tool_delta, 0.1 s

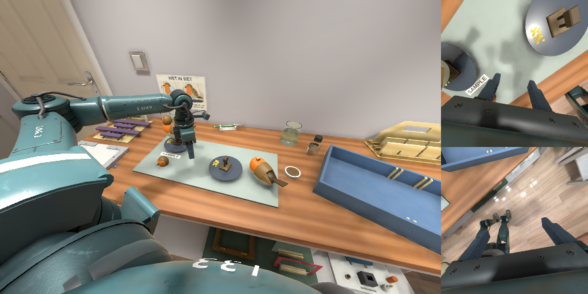R 454 170 -15, 0 100 0, 81 0 -59, 110. L -125 388 462, 1 100 0, 33 0 -94, 58. Base. Head 36 39. Camera 490, 0 62 78, 100 0 0

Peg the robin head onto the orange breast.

R500500500 L451474506500499466500 B500500500
